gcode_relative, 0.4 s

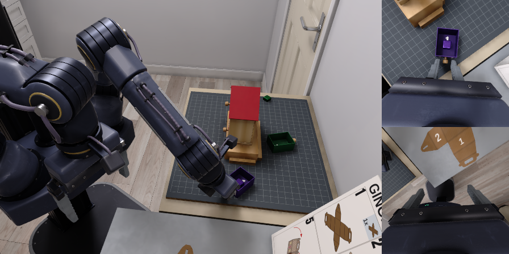R 449 -122 256, 0 0 -100, 0 -100 0, 110. L 559 163 47, 8 46 -88, 98 -19 -1, 28. Base. Camera 782 -276 700, -46 59 -66, 80 61 -1

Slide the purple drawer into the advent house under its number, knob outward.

T1 G91 G1 X0.1 Y0.3 Z0.0
T2 G91 G1 X0.1 Y2.2 Z-13.8 A-0.1 B0.0 C0.2 S22.9
